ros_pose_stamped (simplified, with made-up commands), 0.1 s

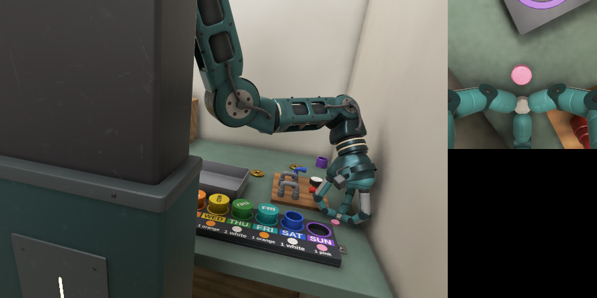R 221 -369 1, 0 0 -100, 83 56 0, 13, tips 0 -15 138, 13 8 137, -12 7 138. Base. Camera -356 -202 317, 93 19 -31, 23 -97 9
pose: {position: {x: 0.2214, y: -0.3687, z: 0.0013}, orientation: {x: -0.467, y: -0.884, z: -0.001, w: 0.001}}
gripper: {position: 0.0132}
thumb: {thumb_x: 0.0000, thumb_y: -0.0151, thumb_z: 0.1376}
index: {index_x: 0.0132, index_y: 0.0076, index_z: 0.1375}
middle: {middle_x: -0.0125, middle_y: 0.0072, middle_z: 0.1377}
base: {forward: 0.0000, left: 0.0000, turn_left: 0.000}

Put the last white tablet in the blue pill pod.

pose: {position: {x: 0.2214, y: -0.3687, z: 0.0012}, orientation: {x: -0.467, y: -0.884, z: -0.002, w: 0.001}}
gripper: {position: 0.0000}
thumb: {thumb_x: 0.0000, thumb_y: -0.0131, thumb_z: 0.1346}
index: {index_x: 0.0082, index_y: 0.0046, index_z: 0.1335}
middle: {middle_x: -0.0075, middle_y: 0.0042, middle_z: 0.1337}
